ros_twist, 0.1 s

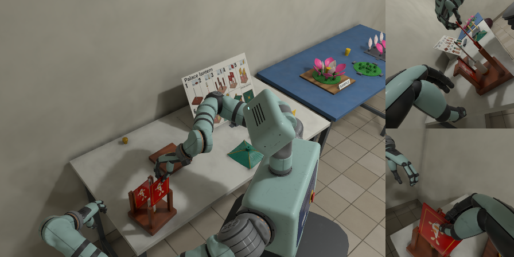R 416 88 247, 2 42 -91, 100 -3 1, 0, tips 14 35 104, 17 47 103, 4 45 101. L 544 283 179, 2 -34 -94, -6 94 -34, 40, tips 13 -13 104, 18 -65 105, 4 -66 105. Base. Camera -27 749 1167, 34 -68 -66, -89 -46 2

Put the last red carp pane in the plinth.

right_twist: {linear: {x: 0.001, y: 0.002, z: -0.033}, angular: {x: 0.03, y: 0.03, z: 0.00}}
right_gripper: {position: 0.000}
right_thumb: {thumb_x: 0.000, thumb_y: 0.000, thumb_z: 0.000}
right_index: {index_x: 0.000, index_y: 0.000, index_z: 0.000}
right_middle: {middle_x: 0.000, middle_y: 0.000, middle_z: 0.000}
left_twist: {linear: {x: 0.000, y: 0.000, z: 0.000}, angular: {x: 0.00, y: 0.00, z: 0.00}}
left_gripper: {position: 0.040}
left_thumb: {thumb_x: 0.000, thumb_y: 0.000, thumb_z: 0.000}
left_index: {index_x: 0.000, index_y: 0.000, index_z: 0.000}
left_middle: {middle_x: 0.000, middle_y: 0.000, middle_z: 0.000}
cmd_vel: {linear: {x: 0.000, y: 0.000}, angular: {z: 0.00}}
